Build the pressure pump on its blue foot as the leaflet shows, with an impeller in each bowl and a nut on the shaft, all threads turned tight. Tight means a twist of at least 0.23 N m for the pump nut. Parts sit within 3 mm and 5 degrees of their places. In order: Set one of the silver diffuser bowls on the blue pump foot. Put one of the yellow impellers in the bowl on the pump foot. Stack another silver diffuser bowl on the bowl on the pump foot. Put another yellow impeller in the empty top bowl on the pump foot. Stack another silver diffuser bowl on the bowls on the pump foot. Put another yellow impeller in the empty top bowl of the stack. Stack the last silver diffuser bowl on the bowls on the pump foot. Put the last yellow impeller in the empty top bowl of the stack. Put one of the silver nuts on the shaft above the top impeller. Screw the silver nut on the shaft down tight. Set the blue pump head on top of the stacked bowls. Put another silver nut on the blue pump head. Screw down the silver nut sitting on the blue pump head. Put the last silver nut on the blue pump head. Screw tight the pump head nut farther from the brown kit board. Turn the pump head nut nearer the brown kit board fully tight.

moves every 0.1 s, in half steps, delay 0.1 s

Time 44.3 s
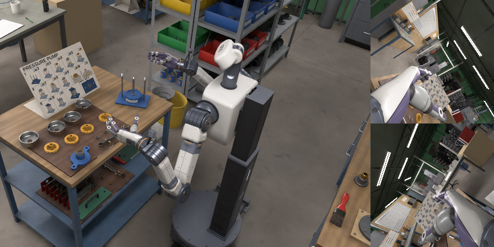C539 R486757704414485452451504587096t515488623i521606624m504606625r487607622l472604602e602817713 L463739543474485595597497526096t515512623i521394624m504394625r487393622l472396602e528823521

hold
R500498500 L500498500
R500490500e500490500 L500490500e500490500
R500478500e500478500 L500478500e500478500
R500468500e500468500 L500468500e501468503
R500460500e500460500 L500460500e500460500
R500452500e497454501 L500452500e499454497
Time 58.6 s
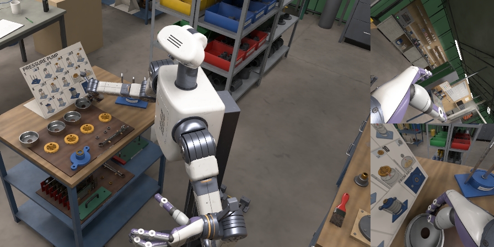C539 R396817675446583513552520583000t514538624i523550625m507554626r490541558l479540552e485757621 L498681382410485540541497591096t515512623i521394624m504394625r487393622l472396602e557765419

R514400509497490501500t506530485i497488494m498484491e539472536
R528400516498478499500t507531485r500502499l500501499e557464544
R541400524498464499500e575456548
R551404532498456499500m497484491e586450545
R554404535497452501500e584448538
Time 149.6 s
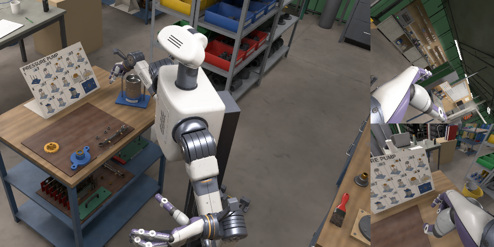C539 R428775665449582473476517596029t515517624i515577625m506543574r490540566l479539559e512769602 L499681382410485540541497591096t515512623i521394624m504394625r487393622l472396602e557765419

R437520405504492501500t500498500i500503500m500500501r500500501l500500501
R438522408505492504500t500498500
R440526408505492504500l500500501e490516459
R439528410503490503500e507504485
R441532411503490503500e516496509
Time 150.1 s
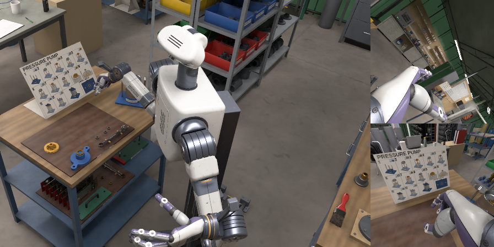C539 R412780641450582473469512594028t515517624i515577625m506543575r490540566l479539560e507775591 L499681382410485540541497591096t515512623i521394624m504394625r487393622l472396602e557765419

R441534411503492503500e505498504
R441534411503492503500e495500503
R440534408503492503500e481506487
R441534411503490503500e476506490
R440534408503490503500e470506488
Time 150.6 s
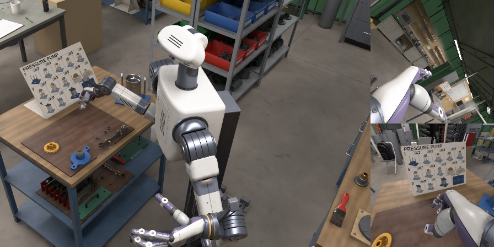C539 R396788618450582472462508592029t515517624i515577625m506543575r490540566l479539560e507775591 L499681382410485540541497591096t515512623i521394624m504394625r487393622l472396602e557765419

R441532411505492504500e465504484
R441532411505492504500e461502491
R441534411503492503500e459504484
R444538416504492501500e458506475
R450544422503492503500e461502485
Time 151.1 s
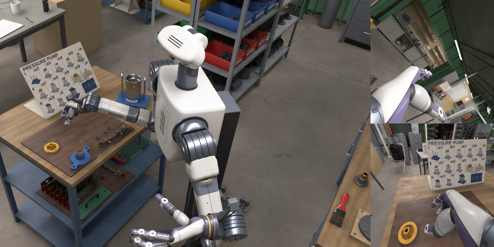C539 R380797595450582471455503589029t515517624i515577625m506543575r490540566l479539560e498776587 L499681382410485540541497591096t515512623i521394624m504394625r487393622l472396602e557765419

R457552433503492503500e468500489
R466552449503494503500e474500483
R477542463501496503500
R488524479
R496508492500498500500
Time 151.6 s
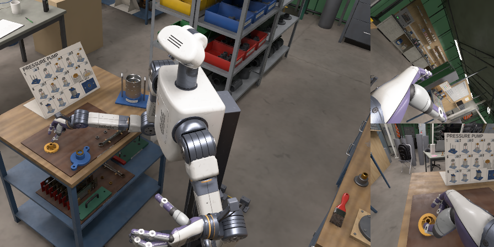C539 R370809579450581471449500586029t515517624i515577625m506543575r490540566l479539560e490776582 L499681382410485540541497591096t515512623i521394624m504394625r487393622l472396602e557765419

hold
hold
hold
hold
hold
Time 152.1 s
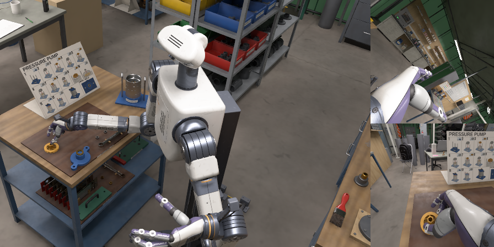C539 R369810578450581470449500586029t515517624i515577625m506543575r490540566l479539560e489776582 L499681382410485540541497591096t515512623i521394624m504394625r487393622l472396602e557765419

R499500502
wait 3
R499518502t500505500i500496500
R499534502
R500542500e499500508
R500540500t500503500i500496500e496498511
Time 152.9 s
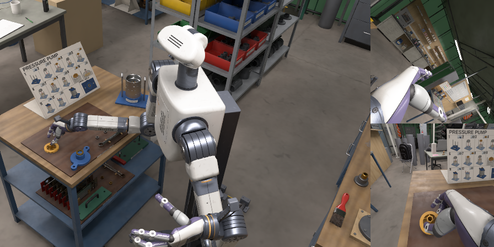C539 R369813579450581470449500586024t515520624i515575625m506543575r490540566l479539560e489777581 L499681382410485540541497591096t515512623i521394624m504394625r487393622l472396602e557765419

R500536500t500503500e496498511
R500528500i500496500e497498508
R500514500t499503500i499496500
Rt499503500
Ri500496500
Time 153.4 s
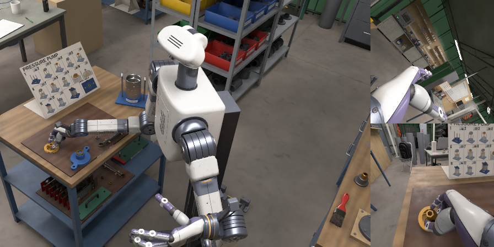C539 R369821579450581470449500586018t515524624i515570625m506543575r490540566l479539560e488776584 L499681382410485540541497591096t515512623i521394624m504394625r487393622l472396602e557765418

Rt500503500i500496500
Rt500503500i500496500
Rt500503500i500496500
Rt500503500i500496500
Rt500503500i500496500
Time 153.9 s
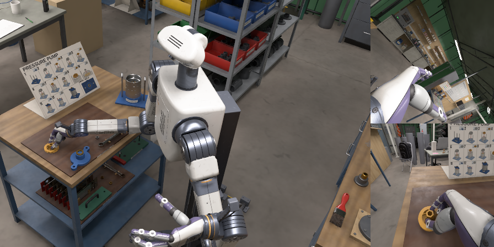C539 R369821579450581470449500586011t515528624i515565625m506543575r490540566l479539560e489776584 L499681382410485540541497591096t515512623i521394624m504394625r487393622l472396602e557765418

Rt500503500i500496500
Rt500499500i500499500
R500498500t501505499i501494498m500500499r500500499l500500499
R500478500t501512497i502488496m500500497r500500497l501500497
R500454500t502517495i503484494
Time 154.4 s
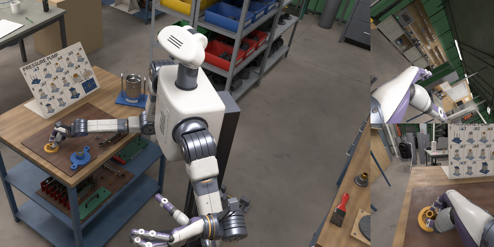C539 R369821579450581470449500586008t515529624i516561625m506543574r490540566l479539560e489776584 L499681382410485540541497591096t515512623i521394624m504394625r487393622l472396602e557765418

R501426503m500500497r500500497
R508414509501500498500t502517495m500500497r500500497l501500497e499492527
R523416531501500496500i502485495m500500497r500500497
R541432556504500495500m500500497r500500497
R553446575504502493500m500500497r500500497l500500498
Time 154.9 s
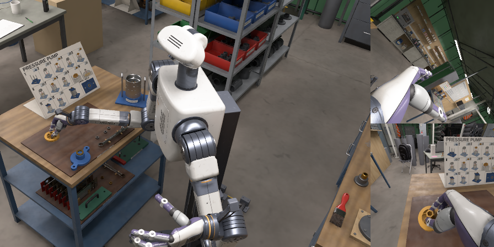C539 R372802583451582471449500586006t515531624i516560625m506544570r490540561l480539555e490775589 L499681382410485540541497591096t515512623i521394624m504394625r487393622l472396602e557765419

R559454583504504493500
R562458586504504493500m500500497r500501497l500501498
R565462585504502493500e553472564
R565462585503502492500m500500497l500501499e553468562
R563462584502504494500e553466556
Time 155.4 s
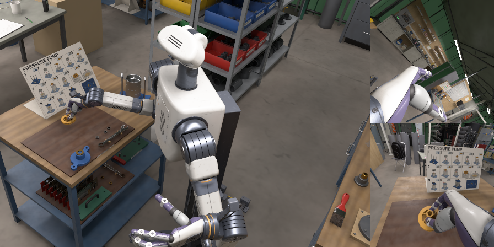C539 R389791604456586476451500587006t515531624i516561625m506544566r491541558l479540552e502770604 L499681382410485540541497591096t515512623i521394624m504394625r487393622l472396602e557765419

R562460586504504495500m500501498r499501499l500501499e556464548
R562460586504504495500e558462542
R564460587501504496500e559460538
R564462587501504498500
R564462587501504498500m500500499r500501499l500501499
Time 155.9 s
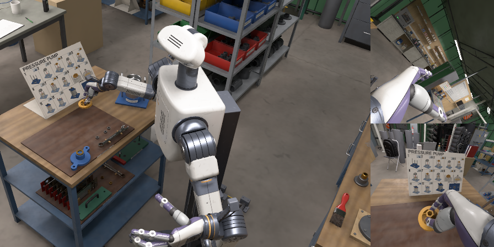C539 R405781626458588478454500589006t515531624i516561625m507545563r490541557l479541552e516760616 L499681382410485540541497591096t515512623i521394624m504394625r487393622l472396602e557765419

R563462584
R563462584500504500500
R564462587e556460514
R566464587499504502500e555458512
R567466590499504502500
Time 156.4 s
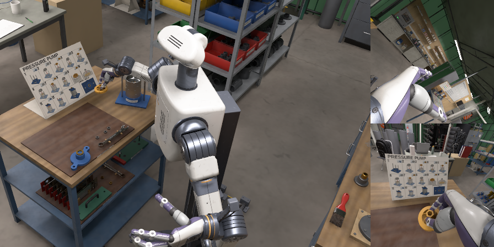C539 R422771648458588480457500590006t515531624i516561625m507545563r490542556l478542551e531751620 L499681382410485540541497591096t515512623i521394624m504394625r487393622l472396602e557765419

R567474590499504504500
R567482592498504506500e536486487
R569494590498504506500e524504478
R569502590497504508500e521502482
R568506592497504508500e518496491
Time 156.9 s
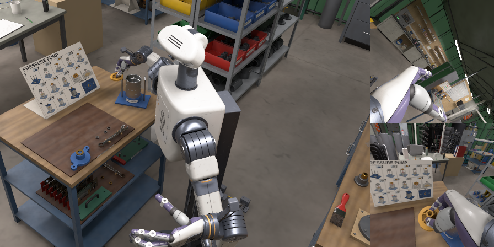C539 R440766671454586480460500592006t515531624i516561625m507545563r490542556l478542551e542745619 L499681382410485540541497591096t515512623i521394624m504394625r487393622l472396602e557765419

R568508592497506508500e501508492
R568512588497504508500e490514492
R561518581497504508500
R545530561498502506500
R528538537
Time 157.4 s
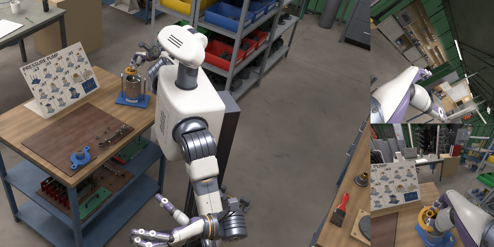C539 R456769693447582479463500593006t515531624i516561625m507545563r490542556l478542551e542746617 L499681382410485540541497591096t515512623i521394624m504394625r487393622l472396602e557765419

R511528516
R503512503
hold
hold
hold
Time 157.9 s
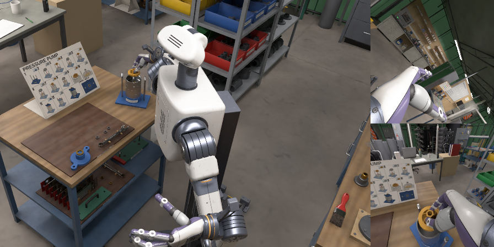C539 R459774696446582479463500593006t515531624i516561625m507545563r490542556l478542551e541747617 L499681382410485540541497591096t515512623i521394624m504394625r487393622l472396602e557765419

hold
R499512502
R499524504499502502500
R497530501
R497526501
R500522500
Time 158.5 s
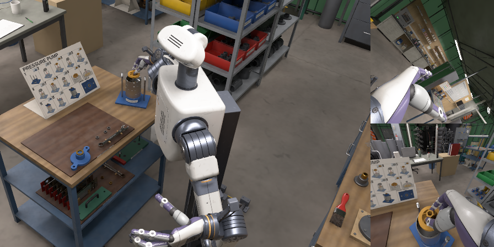C539 R458778696446581479464500593006t515531624i516561625m507545563r490542556l478542551e540748617 L499681382410485540541497591096t515512623i521394624m504394625r487393622l472396602e557765419

R500520500
R500522500
R500522500
R500526500
R502528501
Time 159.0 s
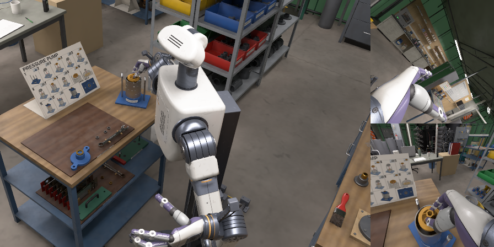C539 R458783697446581479463500593006t515531624i516561625m507545563r490542556l478542551e539750615 L499681382410485540541497591096t515512623i521394624m504394625r487393622l472396602e557765419

R502528501
R500522500
R500514500
hold
hold
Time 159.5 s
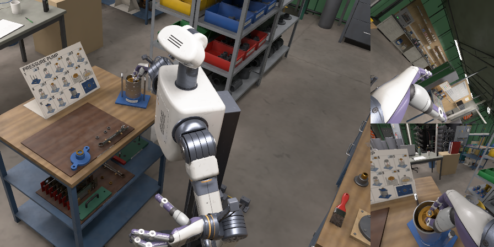C539 R458789697446581479463500593006t515531624i516560625m507545563r490542556l478542551e537752614 L499681382410485540541497591096t515512623i521394624m504394625r487393622l472396602e557765419

Rt501508498i501492498
Rt500499500i500499500
Rt500498500i500502500
Rt500496500i500504500
Rt500495500i500506500m500500502r500499502l500499501
Ri500506500m500497504r500497503l501497503
Rt500498500m500499507r500499506l501498505
Ri500501500m500500506r500499504l500499504
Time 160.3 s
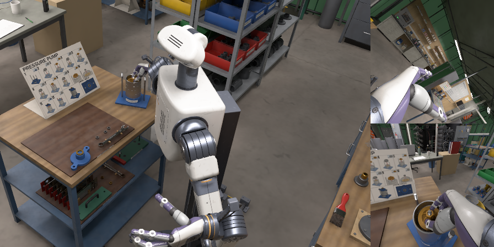C539 R458789697446581479464500593015t515526624i516567626m507544564r490541557l478541552e537752614 L499681382410485540541497591096t515512623i521394624m504394625r487393622l472396602e557765419

R500490500m500500506r500500503l500500502
R500476500m500500502r500500502l500500503
R500458500m500500502r500500502
R500444500m500500502r500500502l500500503
R500440500r500500502
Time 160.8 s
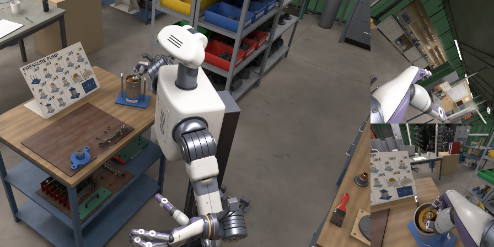C539 R458785697446581479464500593015t515525624i516568626m507543571r490540563l478539557e539751615 L499681382410485540541497591096t515512623i521394624m504394625r487393622l472396602e557765419

R500448500m500500502r500500502
R498466499r500500502l501500501
hold
hold
R500500500
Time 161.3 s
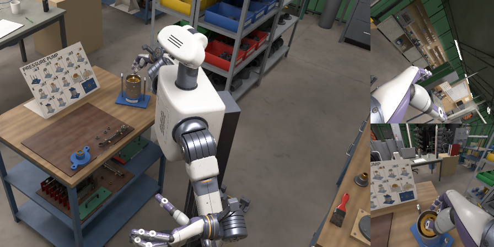C539 R458774696446581479464500593015t515525624i516568626m507543574r490540566l479539559e541747617 L499681382410485540541497591096t515512623i521394624m504394625r487393622l472396602e557765419

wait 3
Rt500499500i499502500
Rt500491502i499511502
Rt500478502i499522501
Rt500468500i500531499
Rt500472498i500526497
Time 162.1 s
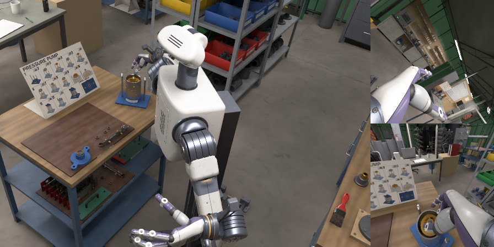C539 R458774696446581479464500593037t515512626i514584627m507543574r490540566l479539559e541747617 L499681382410485540541497591096t515512623i521394624m504394625r487393622l472396602e557765419

Rt500482497i501516497
Rt500492498i501506498
hold
hold
hold
